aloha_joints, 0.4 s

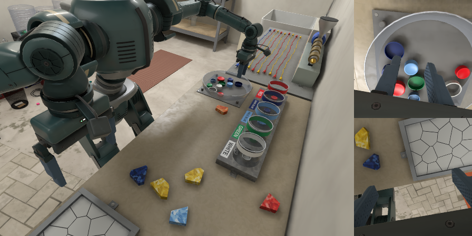R joints 108 88 -84 125 -75 110 -141, 305 -373 257, 0 0 -100, 1 -100 0, 110. L joints 78 90 -86 103 88 -82 6, 366 485 94, 0 0 -100, -13 -99 0, 37. Torso joints 393. Base. Camera 571 -520 585, -37 68 -64, 85 53 7
[1.359, 1.562, -1.503, 1.806, 1.538, -1.426, 0.111, 0.33, 1.888, 1.541, -1.458, 2.189, -1.303, 1.912, -2.456, 1.00, 0.393, 0.000, 0.000, 0.000]

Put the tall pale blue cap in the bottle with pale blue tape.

[1.271, 1.664, -1.568, 1.911, 1.504, -1.280, 0.120, 0.33, 1.888, 1.541, -1.459, 2.189, -1.304, 1.912, -2.456, 1.00, 0.393, 0.000, 0.000, 0.000]
